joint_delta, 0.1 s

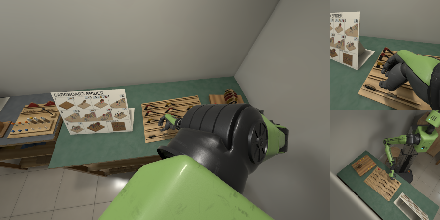R joints -43 39 114 -24 92, 307 -293 125, 33 48 -81, 77 -64 -6, 20, tips 15 30 125, 23 65 125, 7 64 125, -10 41 66. Torso joints 887. Base. Head -52 58. Camera 92 -55 828, 33 -42 -85, -79 -62 0

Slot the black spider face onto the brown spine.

R536409501501420501t500500500i500500500m500500500r500500500 E500500
